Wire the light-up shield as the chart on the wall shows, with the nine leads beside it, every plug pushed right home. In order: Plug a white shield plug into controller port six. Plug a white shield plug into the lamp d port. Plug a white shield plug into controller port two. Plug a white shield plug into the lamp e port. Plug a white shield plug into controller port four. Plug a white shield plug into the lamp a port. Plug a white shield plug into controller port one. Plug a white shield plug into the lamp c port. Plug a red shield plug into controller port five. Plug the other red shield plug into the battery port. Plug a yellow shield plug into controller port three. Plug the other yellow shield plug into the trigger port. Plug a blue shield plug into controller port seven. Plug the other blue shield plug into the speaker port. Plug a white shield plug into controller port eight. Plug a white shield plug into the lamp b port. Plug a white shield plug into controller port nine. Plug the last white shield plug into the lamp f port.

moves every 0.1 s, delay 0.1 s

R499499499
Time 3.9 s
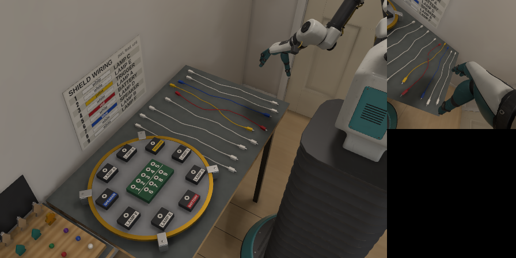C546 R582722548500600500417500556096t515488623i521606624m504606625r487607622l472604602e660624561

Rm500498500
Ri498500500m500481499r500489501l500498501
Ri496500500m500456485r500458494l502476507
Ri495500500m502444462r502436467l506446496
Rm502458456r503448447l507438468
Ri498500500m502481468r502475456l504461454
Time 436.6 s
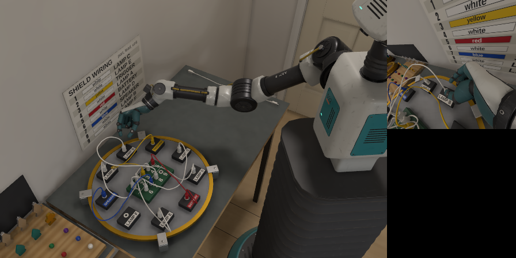C546 R435752489479559422406508532011t516529624i515565626m507543574r490540566l478540559e547713497

R517464514501495500500
R525476520501492500500
R535490529502488500500
R541499533503486501500
R540504530503486501500
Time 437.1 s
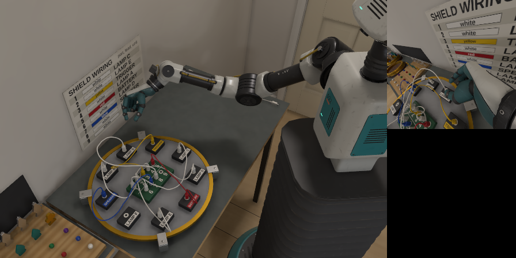C546 R444738497486561422403508524011t516529624i515565626m507543574r490540566l478540559e553714508

R534505523502488501500
R529505517501490500500
R528505516501490500500t500499501i500501500
R528505516501491501500
R529505517501491501500
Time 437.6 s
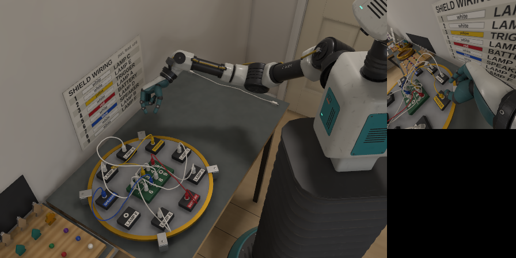C546 R460741508500563423400506505011t515529624i515565626m507543574r490540566l478540559e562712521

R529506517502491501500
R529505516502491501500
R529506515501491500500
R529506515501491500500
R529506515501491500500
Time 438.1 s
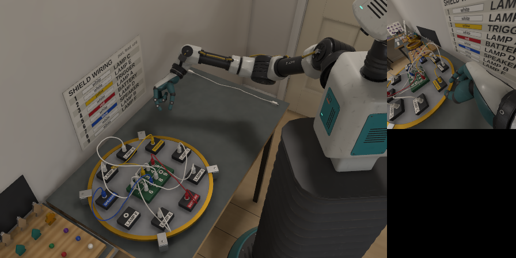C546 R473745516510565425400505491012t515528625i515566626m507543574r490540566l478540559e569709529

R529506515501491501500
R529506514501492501500
R529507514501492501500
R529506514501492501500
R528506514501492501500
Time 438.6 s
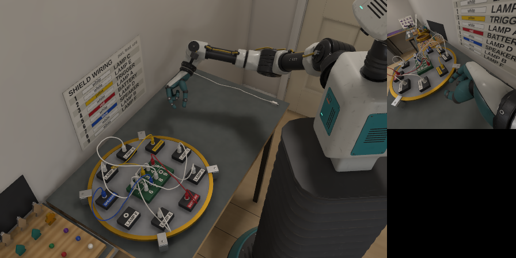C546 R487749523519567428403504478012t515528625i515566626m507543574r490540566l478540559e575706535

R519503509
hold
hold
hold
hold
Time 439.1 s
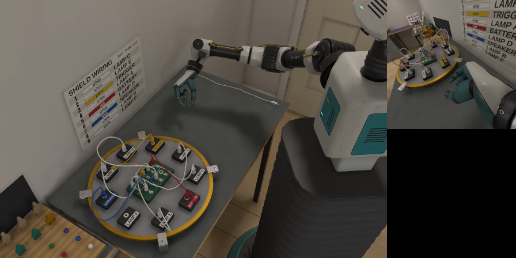C546 R494751528523567430404503471012t515528625i515566626m507543574r490540566l478540559e578704538

R501498499
R507500502500498500500
R517502508501496500500
R525505512501494501500
R529505515501493501500
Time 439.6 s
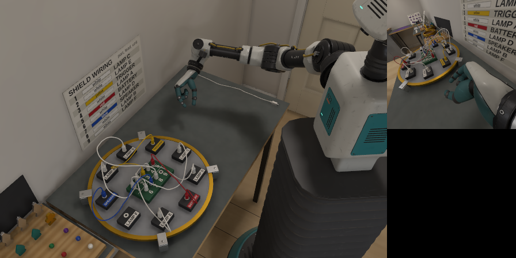C546 R496751529525568431405503469012t515528625i515566626m507543574r490540566l478540559e579704539

R530505514501492501500t500499500
R530504514501492501500
R530504514501492501500
R529504514501492501500
R530504514501492501500
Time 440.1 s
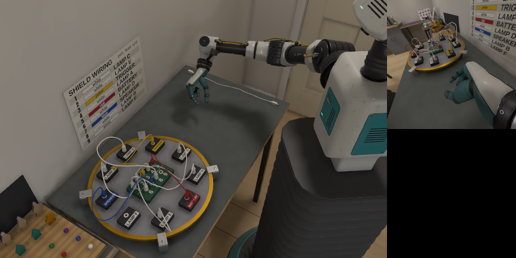C546 R510755536532569435409502458013t515527625i515566626m507543574r490540566l478540559e584700543

R530504513501493501500
R530504514501493501500
R530504514502493501500
R530503513501492502500
R531503513502492501500
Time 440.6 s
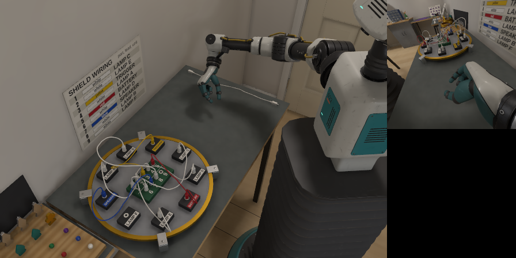C546 R524757543537571440415501448013t515527625i515566626m507543574r490540566l478540559e588697546

R531503513501492501500
R530503513502493501500
R530504512501493501500
R530504512501493501500
R530504512501492501500
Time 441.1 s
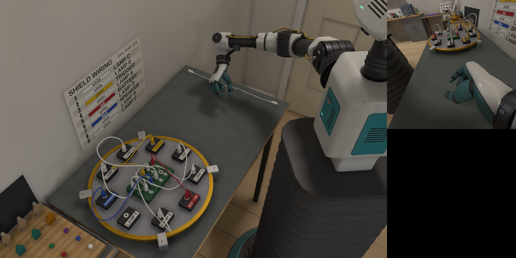C546 R538760550543573447421501438013t515527625i515566626m507543574r490540566l478540559e592693549

R531503512502492502500
R531503513502493502500
R531503512502493501500
R531503512501493501500
R530503511501493501500
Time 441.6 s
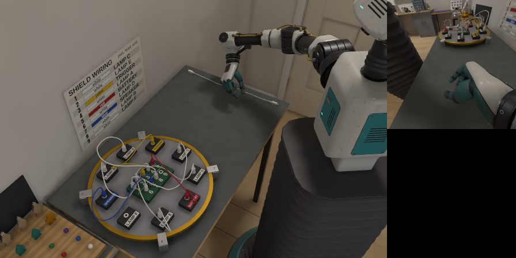C546 R552763557546575453429500429013t515527625i515566626m507543574r490540566l478540559e596690550

R536503514502492502500
R545504518502490502500
R551504520502489502500
R546502517501490502500
R536500512501491502500
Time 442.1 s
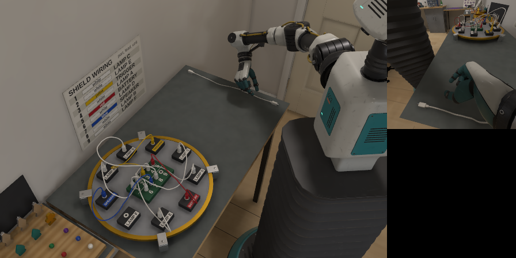C546 R570766566550578462440500420013t515527625i515566626m507543574r490540566l478540559e600688552

R523498507501494501500
R513498503
hold
R502498498
hold
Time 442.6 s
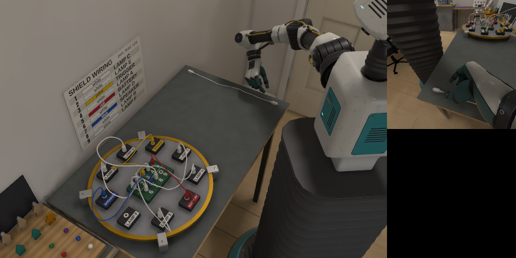C546 R581767570552579467447500415013t515527625i515566626m507543574r490540566l478540559e602686552

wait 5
R500497497
R499497496
hold
hold
hold
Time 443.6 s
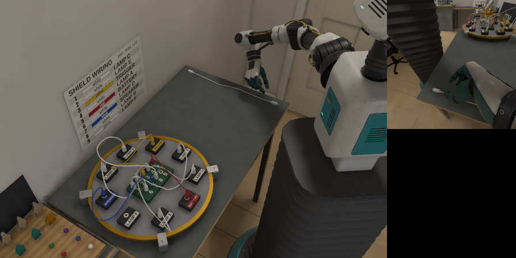C546 R581767570552579467447500415013t515527625i515566626m507543574r490540566l478540559e602686552

R502499496
R505502495500499500500
R509508492
R513513490
R516517488501499500500
R517518488
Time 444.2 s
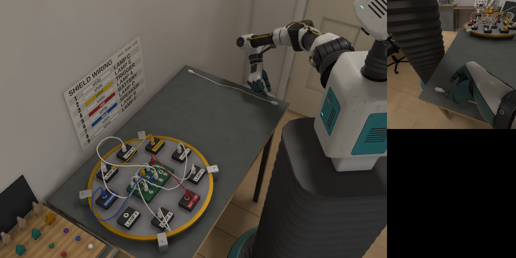C546 R585771568552579467447500415013t515527625i515566626m507543574r490540566l478540559e603687552

R515517489
R512516491500499500500
R508512493
R505510494
R503505496
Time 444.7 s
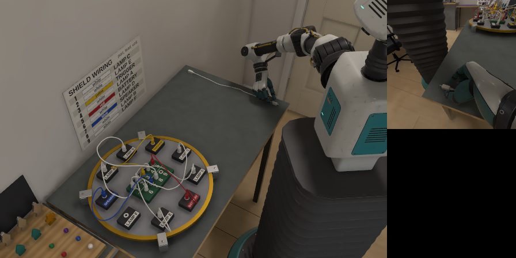C546 R590779564553579469449500414013t515527625i515566626m507543574r490540566l478540559e607692550

R502503497
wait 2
Ri499501500
Rt498499499
Ri499501499
Rt499505500i500494500
Rt499504500i500495500
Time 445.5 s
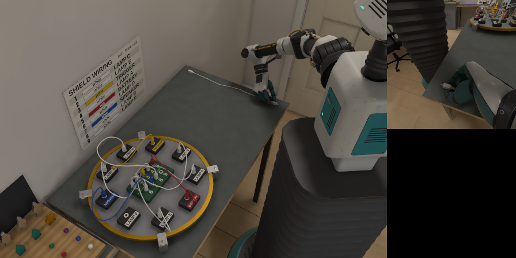C546 R591781564553579469449500414013t516527624i515566625m507543574r490540566l478540559e606694549

hold
Rt500505500i501493500
Ri501494500
Rt499504500i501493500
Rt499505500i501492499
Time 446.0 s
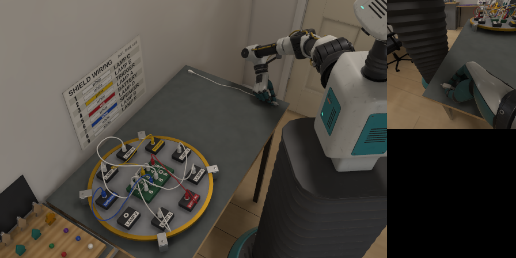C546 R591781564553579469449500414004t516533625i516560626m507543574r490540566l478540559e606694549

Rt499504499i500493498
Rt500514495i502485494m500500498r500500498l501500499
Rt501523490i504477489m500500497r500500497l501500497
Rt502526489i505475488m500500497
Rt502527489m500500497r500500497
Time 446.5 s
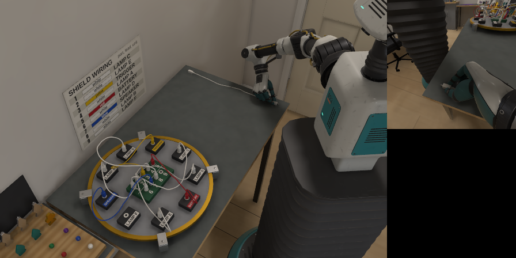C546 R591781564553579469449500414000t516534624i516555626m507543573r490540564l479540558e606694549

Rt501525490m500500497r500500497l501500498
Rm500500497l501501498
Rm500500497r500500497l500501498
hold
R499496498m500500497r500501497l500500498
R498493498
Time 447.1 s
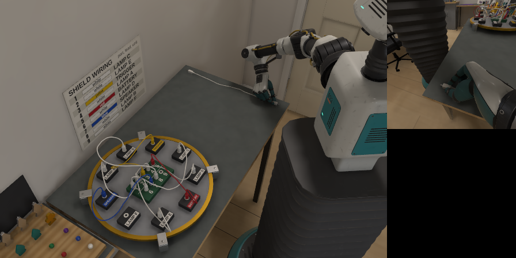C546 R591781564553579469449500414000t516534624i516555625m507544567r490540559l479541554e607694549

R497487499t501523491i504479490m500500497r500501498l500501498
R494483499501500501500t501515495i502486495m500500497r499501498l500501498
R486481496501499503500t501512496i502489496m500501498
R476482491501497505500r499501499
R464486484501495507500m500501499r500502499
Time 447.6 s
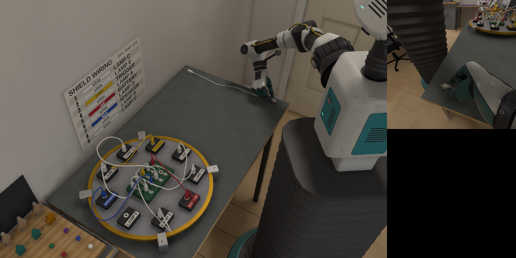C546 R588776564551580470450500414001t515535624i516556626m507544563r490542556l478541551e607688552

R456490478502494509500
R450493471503494512500t502513496i502486495
R447494467503493513500t502516495i503483494
R446494464503493514500t502518494i503481492
R446494463504493515500t503521493i504479491
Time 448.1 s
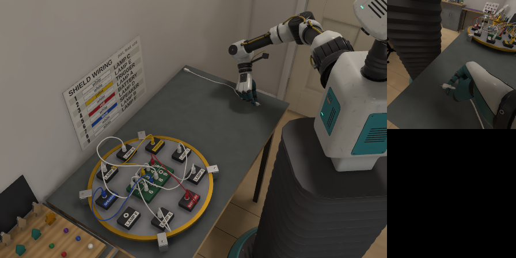C546 R566773553540589478460496409001t515535624i517556626m507545562r490543556l478541551e604680554

R448492461505493515500t503523491i504477489
R449491460505493516500t503526489i505475488
R449489459505494517500
R451488459505494517500
R453486458506495518500
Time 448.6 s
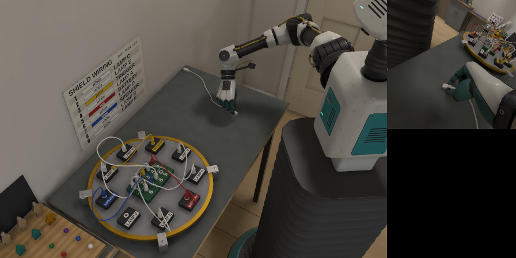C546 R541770536519598489471494404000t515535624i516556626m507545562r490543556l478541551e601682554

R454485458507495519500
R456483459507495520500
R458481459506495520500
R461479460506496520500
R464478461505497521500
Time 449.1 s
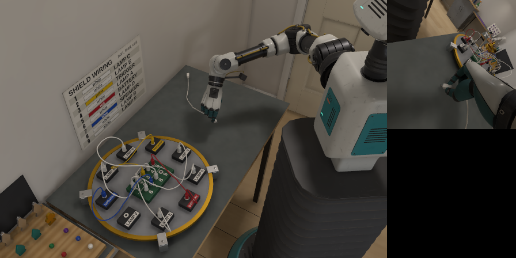C546 R519763518489599499481497402000t516535624i516556626m507545562r490543556l478541551e601690551

R467476462505498521500
R471475464505498521500t503523491i504477489
R473473465505498522500t504521492i504479491
R476472467504498522500t503518494i503482493
R478470468503499522500t503512497i502488496
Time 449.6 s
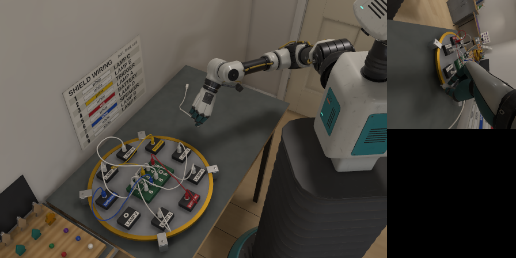C546 R503752502457590506485500401000t516535624i516556626m507545562r490543556l478541551e601703544

R480468471503500521500t501512496
R483468473503500521500i501487495
R485467476504500521500
R489470481503501518500
R491474485502502515500
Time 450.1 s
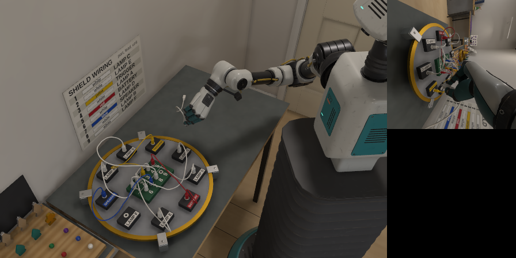C546 R493736490430570510486500401001t517534624i516556626m507545562r490543556l478541551e602717532

R495482490501501510500
R497488493501501507500
R498493496
R499497498
hold
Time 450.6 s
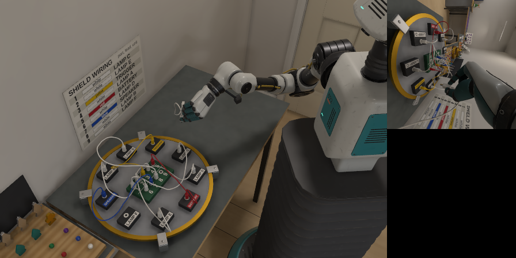C546 R491729487421560513484500401001t517534624i516556626m507545562r490543556l478541551e603723526

hold
hold
hold
hold
R500500499
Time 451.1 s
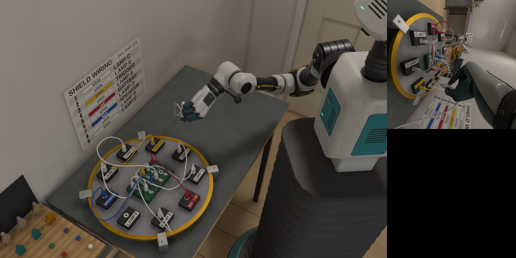C546 R491729487421560513484500401001t517534624i516556626m507545562r490543556l478541551e603723526

R499501499
hold
hold
hold
hold
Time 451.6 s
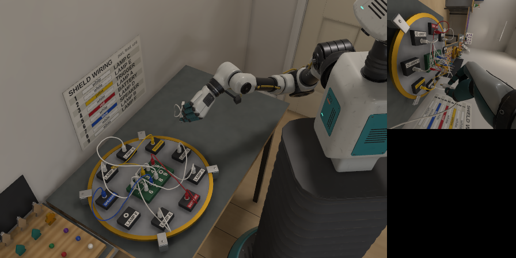C546 R491730487421560513484500401001t517534624i516556626m507545562r490543556l478541551e603723525

hold
B501501502
B505505513
B511513530
B516520546
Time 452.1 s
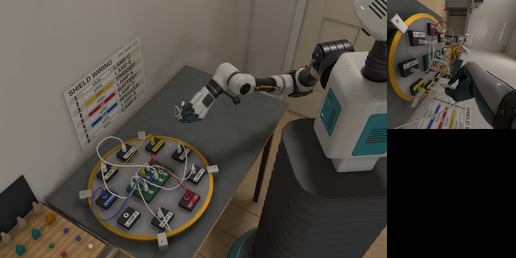C546 R489730484421560511486500401001t517534624i516556626m507545562r490543556l478541551e601723525

B518523553
R497499495 B517521549
B512514534
B506506515
hold
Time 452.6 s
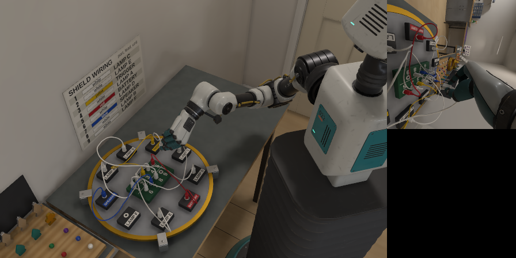C546 R474730452421561500501500400001t517534624i516556626m507545562r490543556l478541551e580723512

hold
hold
hold
hold
Rt499512496
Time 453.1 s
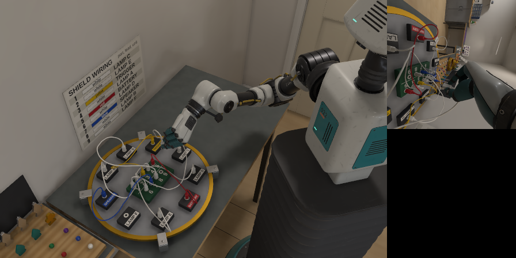C546 R476730455420560499501500400001t517534624i516556626m507545562r490543556l478541551e579723512

hold
hold
hold
hold
R499496500
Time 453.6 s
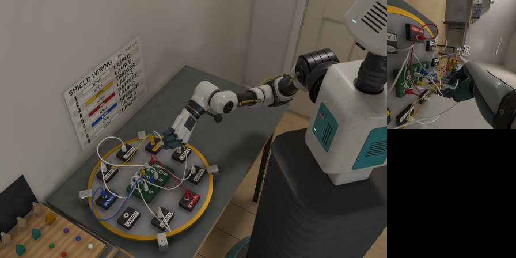C546 R475730455420560499501500400001t515534624i516556626m507545562r490543556l478541551e579723512

R497494502501501501500
R495496502501502501500
R494501501500502501500
R493511499500502501500
R493521499500502501500
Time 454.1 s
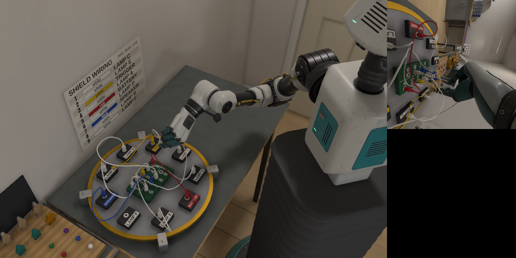C546 R474730456420560501499500400001t515534624i516556626m507545562r490543556l478541551e578723512

R495534497t502512496
R498543496
R500547496
R501545497
R501537498
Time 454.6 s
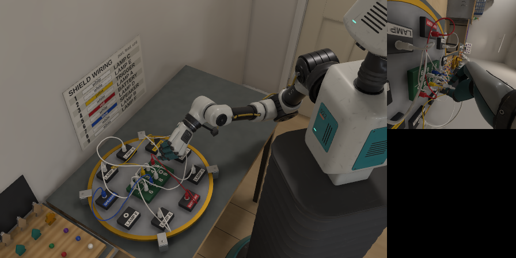C546 R472747455419559502497500400001t516534624i516556626m507545562r490543556l478541551e583731500

R501527498
R501516499
R500509499
R500503499
hold
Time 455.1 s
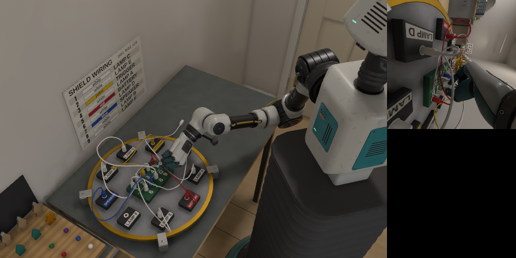C546 R472758455419559502497500400001t516534624i516556626m507545562r490543556l478541551e587733495

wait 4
R500499499
hold
hold
R500500499
R500502499499500500500
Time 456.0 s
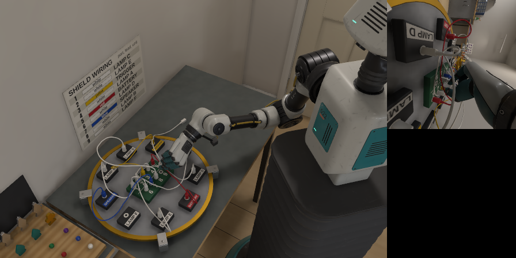C546 R472758455419559502497500400001t516534624i516556626m507545562r490543556l478541551e587734495

R500504498
R500506498499500499500
R500506498
R500506498
R500506499
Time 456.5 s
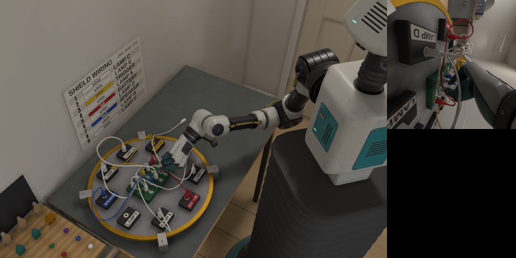C546 R472760454420560502497499400001t516534624i516556626m507545562r490543556l478541551e587734494

R500505499
R500505500500500500500
R500506501t501515495i503484494
Rt501517494i503482492
R500505501t502519493i504479491
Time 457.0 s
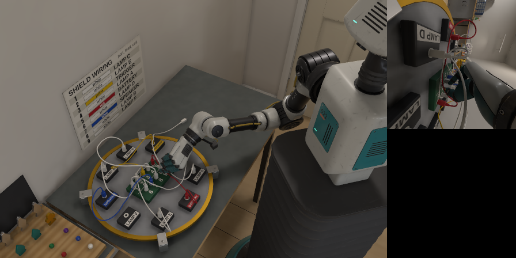C546 R472762454419559501497498400001t515535624i516556626m507545562r490543556l478541551e587734494

Rt503522492i504477490
Rt504524491i505475489
Rt504525490i505474487
Ri505473487
hold
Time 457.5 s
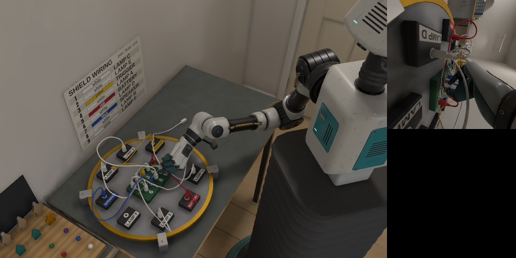C546 R472763454419559501497498400000t514536624i516557626m507545562r490543556l478541551e587734494

R500504501
R500505501
R500507502
R499508502
R499509503
R498510503
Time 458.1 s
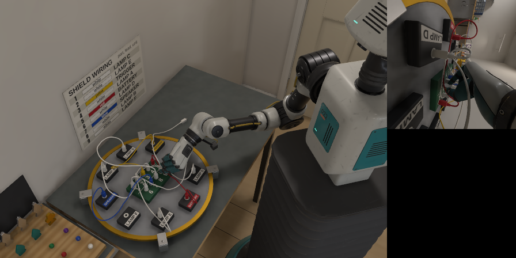C546 R472763454419559501497498400000t513536624i516557626m507545562r490543556l478541551e587734494

R498510504
R499509505
R501509505
R502509504
R502509502
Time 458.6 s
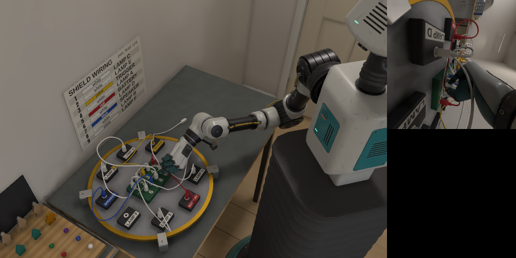C546 R472764455419558501498498400000t512537623i516558626m507545562r490543556l478541551e587733495

R502509501
R501507500
R501506499
R499506499
R498506499
